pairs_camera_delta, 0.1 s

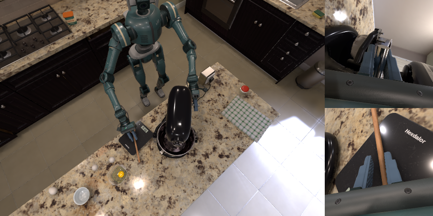R -203 223 1133, 42 87 25, -91 37 21, 21. L 225 9 1051, 8 99 -11, -2 -11 -99, 16. Camera 2080, 0 -40 -92

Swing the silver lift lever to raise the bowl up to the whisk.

R: position x=-8 y=-18 z=-11 grip=+29 | L: position x=+1 y=+1 z=+1 rotation rx=+0.1 ry=-0.4 rz=+0.1 grip=-7
